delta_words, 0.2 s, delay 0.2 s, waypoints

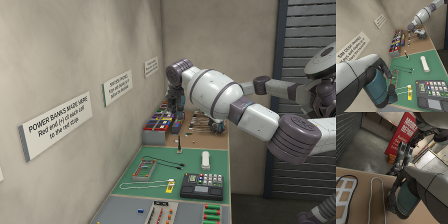R 320 767 1803, 1 100 1, 76 0 -65, 0, tips 24 43 133, 28 71 135, 9 54 84. L 21 390 1101, 0 100 0, 31 0 -95, 10, tips 24 -37 133, 26 -80 136, 9 -55 93. Base. Camera 773, -1 31 95, 100 4 0

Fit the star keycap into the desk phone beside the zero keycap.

R up 30 near 10 cw 1 open 1t500503498i501496498m500501496 L right 1t500500500i500500500m500500500 B500500500
